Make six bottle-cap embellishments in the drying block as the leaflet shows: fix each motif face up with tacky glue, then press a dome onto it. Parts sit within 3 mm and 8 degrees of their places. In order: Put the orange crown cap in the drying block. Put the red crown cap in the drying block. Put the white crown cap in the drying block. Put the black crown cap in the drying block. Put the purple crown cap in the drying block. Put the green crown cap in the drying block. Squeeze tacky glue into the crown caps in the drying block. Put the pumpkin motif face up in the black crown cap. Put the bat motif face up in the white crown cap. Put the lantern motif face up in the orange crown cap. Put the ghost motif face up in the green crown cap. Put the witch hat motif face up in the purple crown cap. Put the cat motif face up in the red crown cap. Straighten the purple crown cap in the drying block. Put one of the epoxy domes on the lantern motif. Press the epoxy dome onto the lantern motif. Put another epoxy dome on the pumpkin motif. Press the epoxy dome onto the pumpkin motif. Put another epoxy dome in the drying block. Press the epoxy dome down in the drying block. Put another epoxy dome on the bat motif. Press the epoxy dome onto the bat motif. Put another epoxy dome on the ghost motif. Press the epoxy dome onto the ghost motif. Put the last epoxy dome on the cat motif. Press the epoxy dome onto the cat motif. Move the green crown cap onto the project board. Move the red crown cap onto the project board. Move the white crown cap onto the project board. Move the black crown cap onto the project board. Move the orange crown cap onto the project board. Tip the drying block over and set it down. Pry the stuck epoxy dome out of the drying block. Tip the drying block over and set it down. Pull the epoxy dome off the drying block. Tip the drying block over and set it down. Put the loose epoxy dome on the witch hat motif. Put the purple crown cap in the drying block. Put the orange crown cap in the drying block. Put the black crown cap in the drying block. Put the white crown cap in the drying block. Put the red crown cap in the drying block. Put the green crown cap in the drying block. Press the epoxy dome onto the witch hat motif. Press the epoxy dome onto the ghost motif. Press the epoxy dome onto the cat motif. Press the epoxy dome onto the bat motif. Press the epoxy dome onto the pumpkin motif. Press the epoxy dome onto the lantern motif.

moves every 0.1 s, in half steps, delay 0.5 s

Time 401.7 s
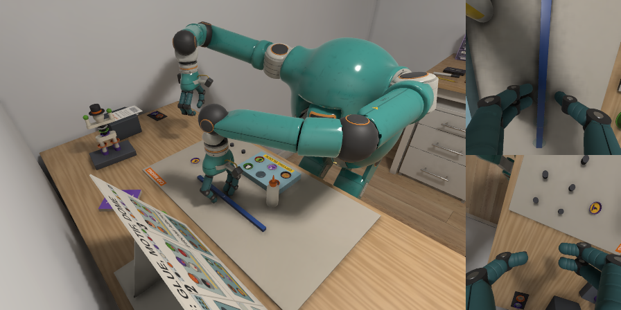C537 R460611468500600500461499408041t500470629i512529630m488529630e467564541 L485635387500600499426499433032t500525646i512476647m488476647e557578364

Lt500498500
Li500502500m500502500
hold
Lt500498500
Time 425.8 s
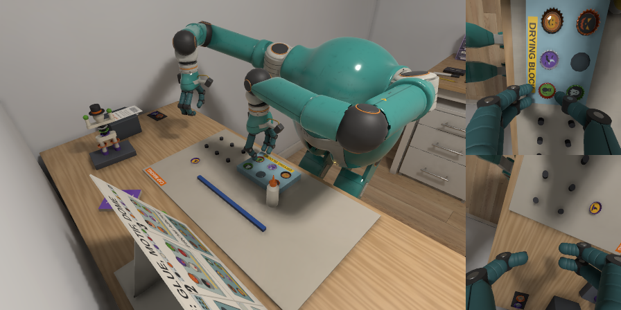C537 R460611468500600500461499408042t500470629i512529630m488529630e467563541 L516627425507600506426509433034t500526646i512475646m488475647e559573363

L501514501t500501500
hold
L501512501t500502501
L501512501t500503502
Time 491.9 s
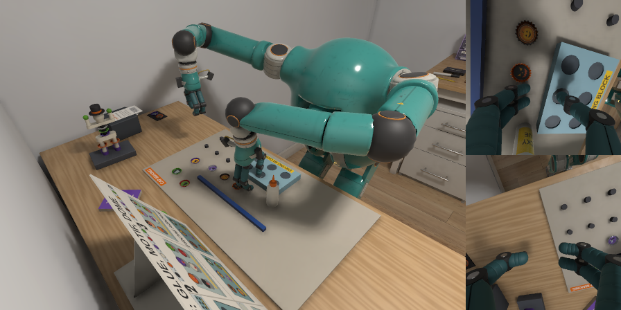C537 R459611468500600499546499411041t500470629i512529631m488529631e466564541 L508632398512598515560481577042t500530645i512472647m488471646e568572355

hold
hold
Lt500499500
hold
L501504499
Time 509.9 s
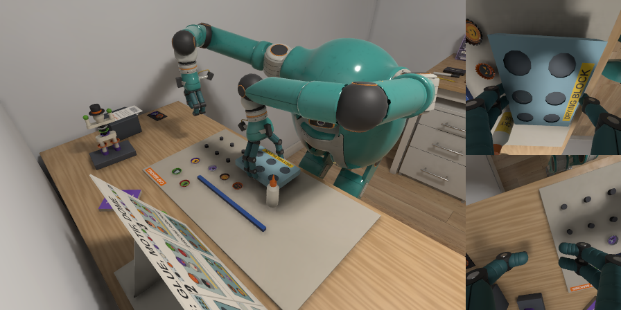C537 R459611467500600499546499411041t500470629i512529631m488529631e466565541 L518628411516597481574500567106t500562646i512439647m488439647e558562367

L488476513528500526500
L491476513529500525500
L492480512528500523500
L495482509528500523500e548522469
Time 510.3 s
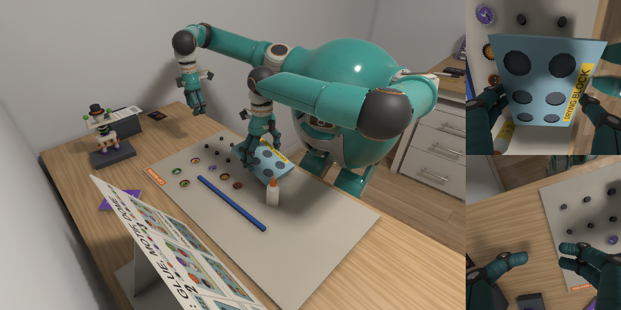C537 R459611467500600499546499411041t500470629i512529631m488529631e466564541 L515623415498600503575500567106t500562646i512439647m488439647e567563358

L497482506529500525500e554526469
L499480504528500526500e554530471
L499484501523500522500e546528477
L500486500522500518500e542528482
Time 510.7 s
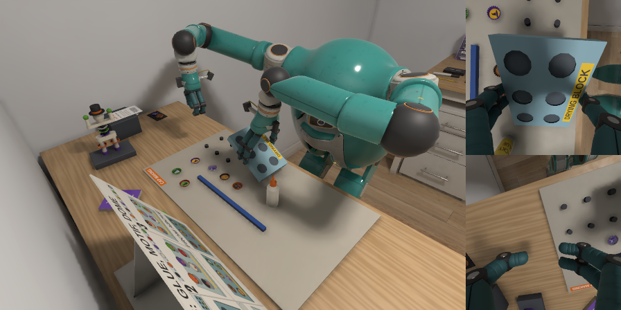C537 R459611467500600499546499411041t500470629i512529631m488529631e466564541 L512619418481596521575500567106t500562646i512439647m488439647e574567352

L503490500519500515500e539524485
L503492500515498514500e531516490
L503496500509500508500e520510494
hold
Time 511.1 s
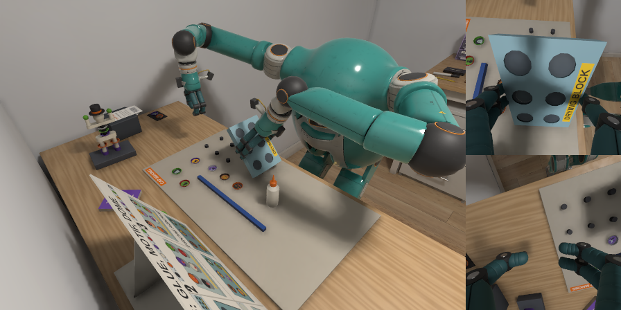C537 R459611467500600499546499411041t500470629i512529631m488529631e466565541 L511616419463583541575500566106t500562646i512439647m488439647e587575344

hold
L500494500
hold
hold
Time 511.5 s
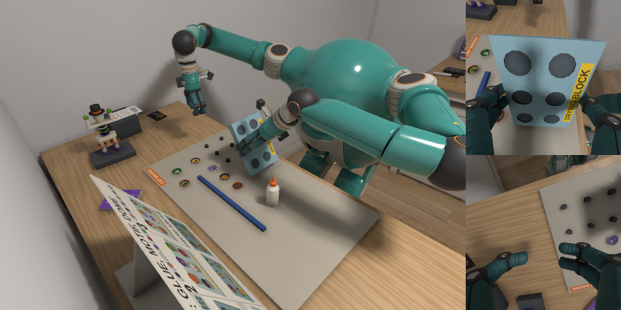C537 R459611467500600499546499411041t500470629i512529631m488529631e466565541 L511615419455575549575500567106t500562646i512439647m488439647e593579342

L501500499488500489500
L503504497474500475500
L503508497465500470500
L507510493461500466500
L511512488461500466500
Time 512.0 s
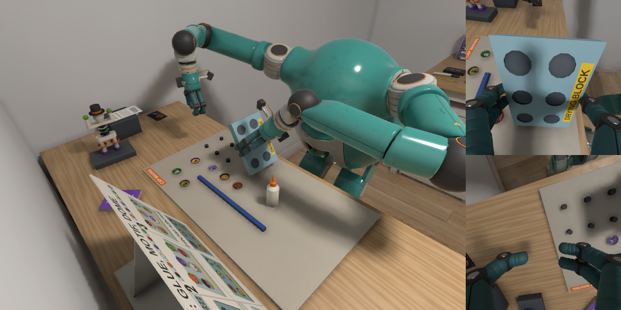C537 R459611467500600499546499411041t500470629i512529631m488529631e466565541 L511615420456575550575500567106t500562646i512439647m488439647e593579342

L512514484461500466500e435458546
L514518483462500467500e442466544
L514518483465500470500e448470544
L515518484468500473500
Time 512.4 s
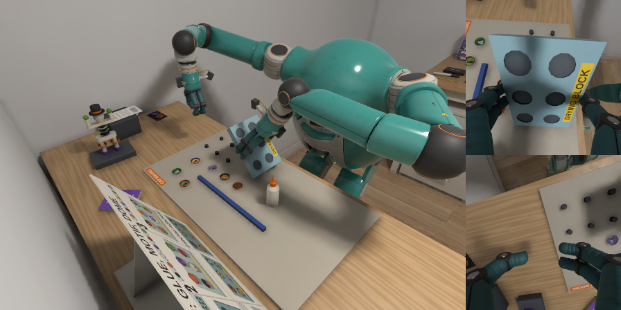C537 R459611467500600499546499411041t500470629i512529631m488529631e466565541 L511617419471590533575500566106t500562646i512439647m488439647e580570348

L515520484469500474500
L512522487472500477500
L510520490477500481500
L507520493484500485500
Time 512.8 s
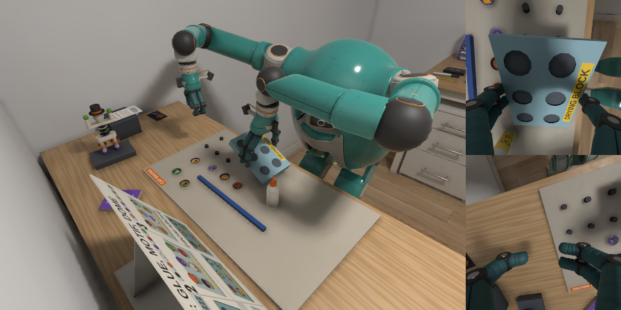C537 R459611467500600499546499411041t500470629i512529631m488529631e466565541 L515623415496600505575500567106t500562646i512439647m488439647e567563358

L506520497490500490500
L503516500
L500508500499500499500
L500504500
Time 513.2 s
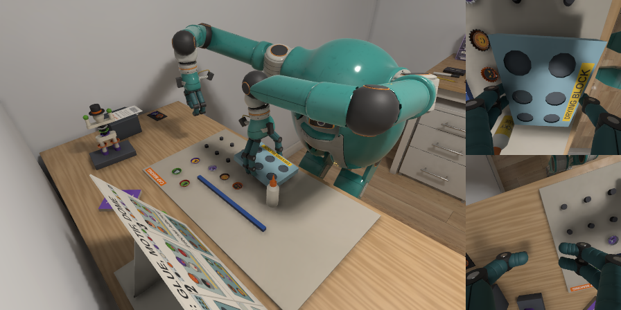C537 R459611467500600499546499411041t500470629i512529631m488529631e466565541 L518628411515598484574500567106t500562646i512439647m488439647e558563366

L499502501
L500500503
hold
hold
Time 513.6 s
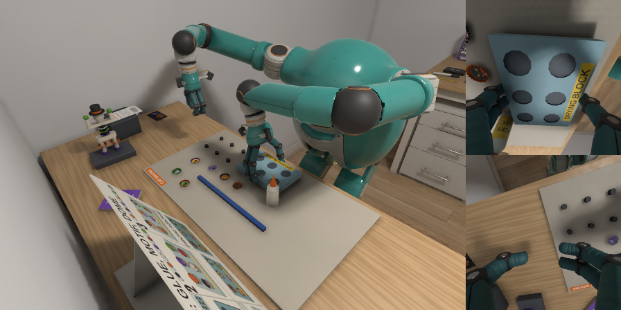C537 R459611467500600499546499411041t500470629i512529631m488529631e466565541 L519633410521595477574500567106t500562646i512439647m488439647e556565368

L500502503
hold
hold
L499494501500500500500
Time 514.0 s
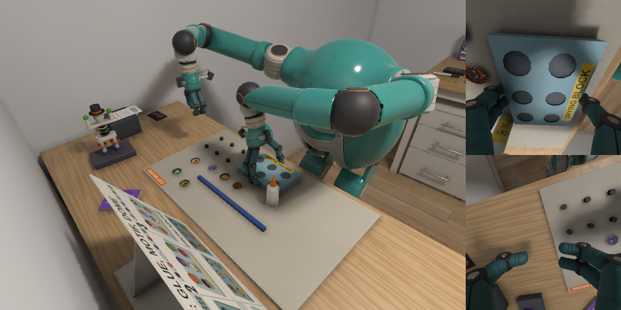C537 R459611467500600499546499411041t500470629i512529631m488529631e466565541 L519634410520595477574500567106t500562646i512439647m488439647e556565368

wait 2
L500496500
L500500500t500476502i500521501m500523501
Lt500489501i500510501m500510501
Lt500501500i500499500m500499500
Lt500501500i500498500m500498500
Lt500502500i500497500m500497500
Lt500503500i500496500m500496500
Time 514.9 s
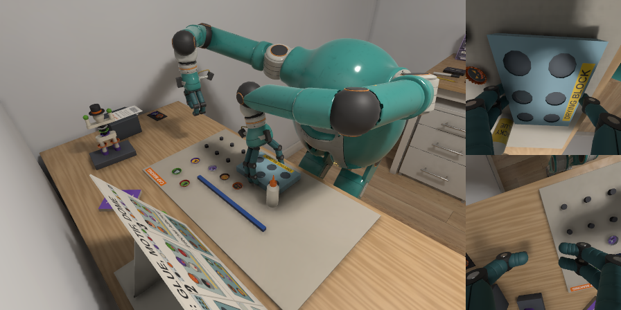C537 R459611467500600499546499411041t500470629i512529631m488529631e466565541 L519634410520595477574501567106t500563646i512439647m488439647e555565368

Lt500507500i500492500m500492500
Lm500494500
Lm500496500
hold
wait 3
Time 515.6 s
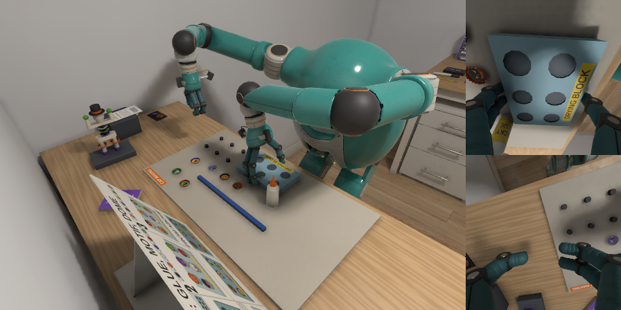C537 R459611467500600499546499411041t500470629i512529631m488529631e466565541 L519634410520595477574501567122t500570646i512431647m488431647e556565368

L499498501
L499494504
L497484506
L493470507
L492462509
L490460510
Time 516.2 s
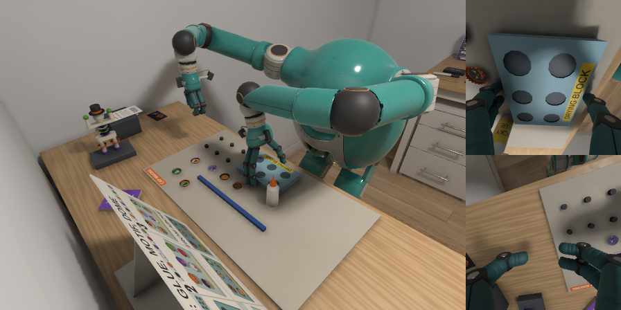C537 R459611467500600499546499411041t500470629i512529631m488529631e466565541 L519634410520595477574500567126t500572646i512429647m488429647e555565368

L493472507
hold
hold
Lt500502500i500503500m500504500
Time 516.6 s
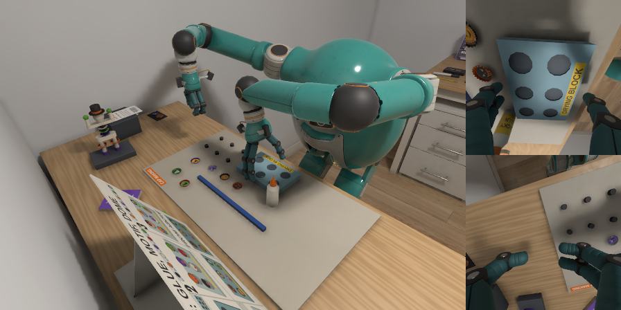C537 R459611467500600499546499411041t500470629i512529631m488529631e466565541 L518628412520595477574501567126t500572646i512429647m488429647e555562370

Lt500511496i500509502m500508502
Lt500511495i500519504m500519504
Lt500510495i500519504m500519504
Li500519503m500519503
Li500519501m500519501
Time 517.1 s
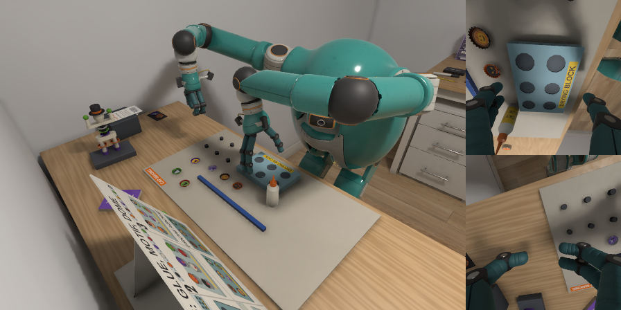C537 R459611467500600499546499411041t500470629i512529631m488529631e466565541 L517624413520595477574500567126t500573646i512429647m488430647e555561371

Li500519500m500519500
Li500519499m500519499
Li500519498m500519498
Li500518497m500518497
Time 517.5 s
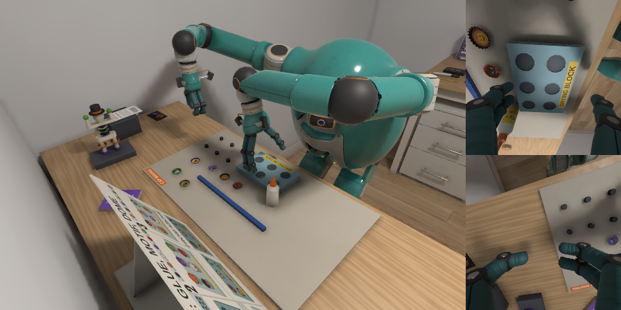C537 R459611467500600499546499411041t500470629i512529631m488529631e466565541 L517624413520595477574500567118t500584641i512449651m488450651e555561371

Lt500501500i500518496m500518496
Lt500502499i500517494m500518494
L499500499t500503499i500517494m500517494
L493498490504498501500i500516493m500516493
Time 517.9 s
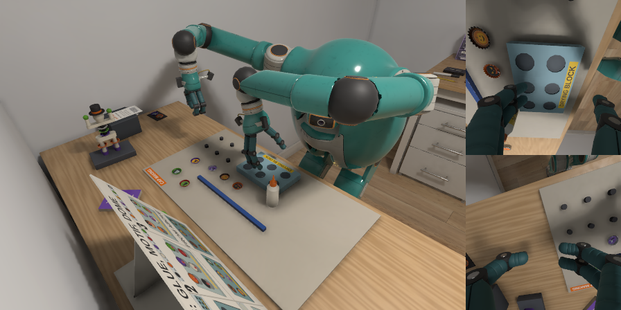C537 R459611467500600499546499411041t500470629i512529631m488529631e466565541 L517624413520595477574500567097t500586640i512472650m488472651e555561371

L487496479509496503500i500516491m500516491
L479494467514494502500i500515491m500515491
L475494460519492504500i500513491m500512491
L469496452520488505500i500510491m500509492
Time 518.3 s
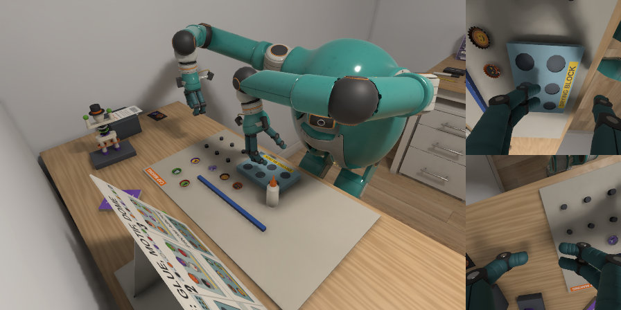C537 R459611467500600499546499411041t500470629i512529631m488529631e466565541 L517624413520595477574500567078t500588639i512493644m488493645e555561371

L466500446521486506500i500506493m500505493
L464506445524486506500t500499500i500504494m500504494
L466510446523488505500i500503494m500503494
L467514447521488504500t500498501i500502494m500503494
